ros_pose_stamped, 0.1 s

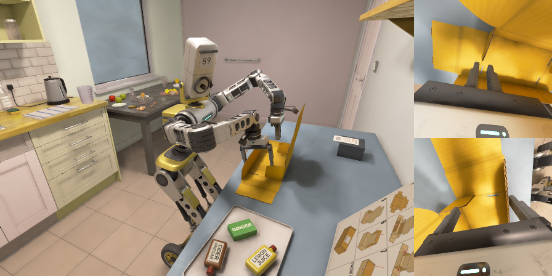R 413 -120 922, 24 -1 -97, -97 5 -24, 109. L 455 126 954, 14 -1 -99, -3 -100 0, 18. Base. Camera 584 -982 1434, -40 82 -42, 90 43 -2
right_pose: {position: {x: 0.4127, y: -0.1203, z: 0.9220}, orientation: {x: -0.684, y: 0.720, z: -0.085, w: 0.084}}
right_gripper: {position: 0.1092}
left_pose: {position: {x: 0.4546, y: 0.1258, z: 0.9540}, orientation: {x: 0.997, y: -0.017, z: 0.069, w: 0.003}}
left_gripper: {position: 0.0180}
base: {forward: 0.0000, left: 0.0000, turn_left: 0.000}

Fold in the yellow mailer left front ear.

right_pose: {position: {x: 0.4177, y: -0.1211, z: 0.8997}, orientation: {x: -0.690, y: 0.720, z: -0.054, w: 0.054}}
right_gripper: {position: 0.1100}
left_pose: {position: {x: 0.4160, y: 0.1493, z: 0.9589}, orientation: {x: 0.999, y: -0.018, z: 0.035, w: 0.002}}
left_gripper: {position: 0.0000}
